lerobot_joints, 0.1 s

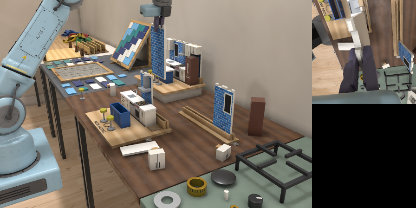R joints -17 35 -30 57 -5 115 45, 635 81 410, 0 28 -96, 100 0 0, 8. Torso joints 583. Base. Camera 88 -906 568, 44 82 -38, 88 -48 -2
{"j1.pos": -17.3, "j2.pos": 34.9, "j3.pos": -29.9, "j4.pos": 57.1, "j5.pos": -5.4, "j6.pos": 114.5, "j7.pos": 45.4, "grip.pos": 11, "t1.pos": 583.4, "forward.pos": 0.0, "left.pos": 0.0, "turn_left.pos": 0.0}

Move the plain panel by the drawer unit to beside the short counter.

{"j1.pos": -19.2, "j2.pos": 34.9, "j3.pos": -30.4, "j4.pos": 66.8, "j5.pos": 0.7, "j6.pos": 102.8, "j7.pos": 47.5, "grip.pos": 8, "t1.pos": 583.3, "forward.pos": 0.0, "left.pos": 0.1, "turn_left.pos": 0.0}
